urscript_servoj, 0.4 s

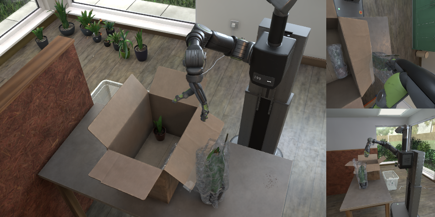R joints 134 40 66 71 120 81 83, 575 -167 480, 64 -33 -70, -23 79 -58, 83, tips 16 -17 107, 25 115 100, 7 117 105, -12 117 100, -32 110 81. Torso joints 835. Camera 1331 259 1416, -56 -40 -73, -52 85 -7
servoj([2.3345, 0.6902, 1.1478, 1.2309, 2.0898, 1.4070, 1.4510])
rq_move(0)
set_thumb([0.016, -0.017, 0.107])
set_index([0.025, 0.115, 0.100])
set_middle([0.007, 0.117, 0.105])
set_ring([-0.012, 0.117, 0.100])
set_little([-0.032, 0.110, 0.081])
set_torso([0.835])

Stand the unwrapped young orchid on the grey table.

servoj([2.3858, 0.7383, 1.0303, 1.2955, 1.9379, 1.5105, 0.7585])
set_ring([-0.011, 0.116, 0.101])
